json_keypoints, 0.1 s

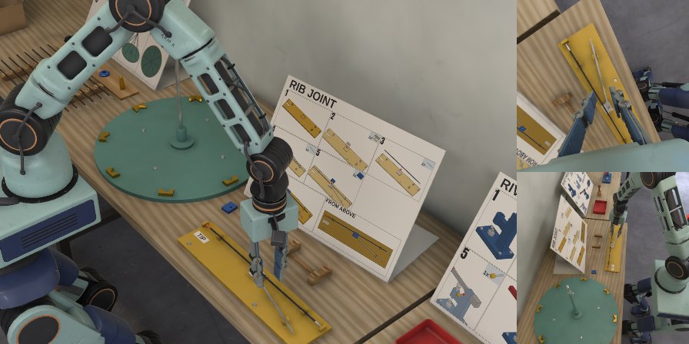R 311 -379 75, 0 0 -100, -98 22 0, 33. Base. Camera -413 -1257 1217, 49 62 -62, 78 -62 0
{"arm": {"points": [310.3, -379.2, 195.5, 336.7, -384.7, 75.6, 284.9, -373.0, 75.4]}, "base": [0.0, 0.0, 0.000]}

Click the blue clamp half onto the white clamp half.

{"arm": {"points": [326.9, -337.5, 204.5, 358.1, -341.9, 84.3, 295.0, -331.1, 84.6]}}
